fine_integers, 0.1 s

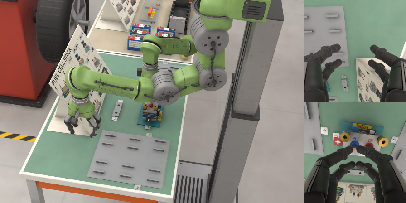R 287 46 104, 0 0 -100, -15 99 0, 5, tips 19 -11 146, 18 11 147, -18 8 145, -18 -7 145. L 491 329 134, 0 0 -100, 100 -5 0, 60, tips 18 38 147, 18 -38 146, -18 -38 146, -18 38 147. Base. Camera 117 1385 1296, 8 -73 -67, -99 -16 5
28705,4568,10381,-2391,31315,16,550,1874,-1088,14650,1843,1062,14696,-1842,842,14516,-1842,-722,14541,49089,32863,13396,-22802,-21584,-20,5960,1826,3768,14669,1842,-3792,14645,-1842,-3776,14642,-1842,3780,14673,0,0,0

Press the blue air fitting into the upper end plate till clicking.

29057,2967,11734,-2388,31328,-9,1053,1874,-1488,14650,1842,1562,14696,-1842,1342,14616,-1842,-1322,14641,49114,32905,13359,-22801,-21582,-37,5999,1826,3761,14674,1842,-3842,14623,-1842,-3810,14645,-1842,3866,14671,-8,2,1
